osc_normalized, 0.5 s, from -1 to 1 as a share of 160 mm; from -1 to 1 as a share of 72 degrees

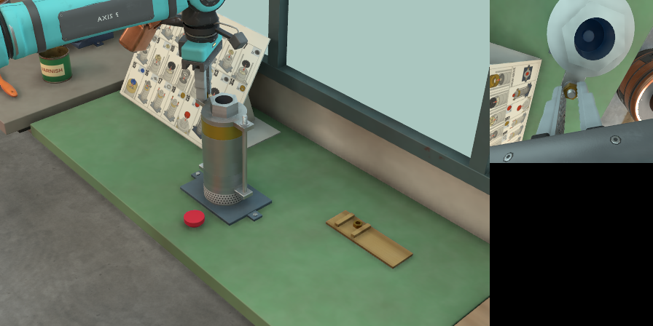R 824 -111 1033, 0 0 -100, -81 -58 0, 16. Camera 85 -1229 1779, 50 66 -57, 80 -60 0

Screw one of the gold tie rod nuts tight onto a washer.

[0.000, 0.000, 0.000, -0.001, 0.003, -0.721, 0.81]
